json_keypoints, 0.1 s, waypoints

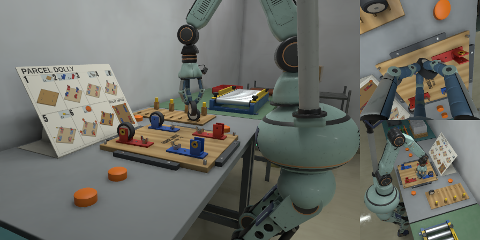R 325 67 933, -8 0 -100, -64 77 5, 13, tips 0 -7 145, 15 8 146, -17 9 146. Base. Camera -85 1037 1114, 41 -88 -24, -90 -43 2
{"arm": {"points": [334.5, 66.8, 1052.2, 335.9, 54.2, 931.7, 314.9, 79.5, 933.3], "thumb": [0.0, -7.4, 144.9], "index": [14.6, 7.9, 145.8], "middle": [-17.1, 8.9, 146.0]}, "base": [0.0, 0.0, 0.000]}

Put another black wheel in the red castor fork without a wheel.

{"arm": {"points": [266.0, 105.6, 1058.3, 256.3, 102.5, 938.3, 237.1, 109.0, 941.4], "thumb": [0.0, -3.7, 143.1], "index": [-1.3, 3.7, 137.8], "middle": [-1.1, 3.7, 138.8]}, "base": [0.1, -0.3, 0.000]}
